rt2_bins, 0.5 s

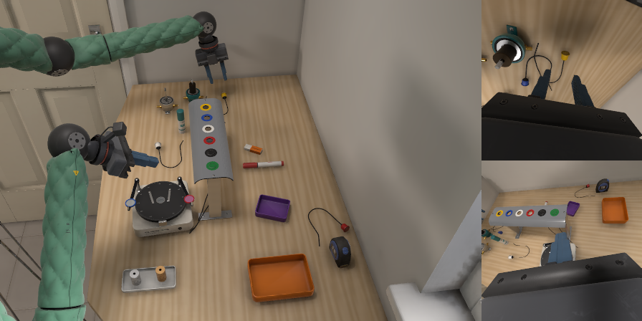R 538 -36 282, 81 -8 -58, -10 -100 0, 0. L 956 442 99, 13 -22 -97, 91 -35 20, 41. Base. Camera 341 -825 1078, 35 61 -71, 88 -48 1

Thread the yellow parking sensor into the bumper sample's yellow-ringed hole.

0 128 128 128 128 128 128 255 142 133 99 123 139 141 159 128 128 128
